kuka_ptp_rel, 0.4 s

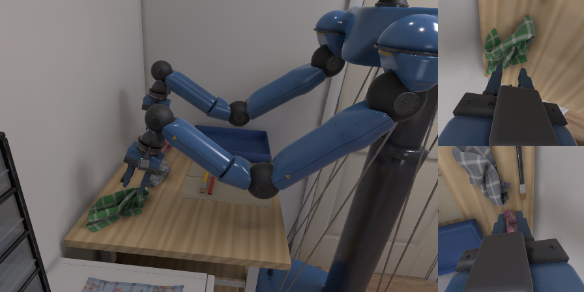R joints -2 49 75 -1 -113 -86, 702 -203 138, 17 -1 -98, 98 -5 17, 26. L joints -9 38 85 -3 -103 -88, 690 127 99, 35 -1 -94, -93 10 -35, 37. Torso joints 614. Base. Camera 480 828 583, -3 -90 -44, -100 0 6

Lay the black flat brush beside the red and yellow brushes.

R: PTP_REL {A1 -0.96, A2 1.26, A3 -3.96, A4 -0.17, A5 2.65, A6 0.93}
L: PTP_REL {A1 0.05, A2 0.03, A3 -0.12, A4 0.04, A5 0.07, A6 -0.02}
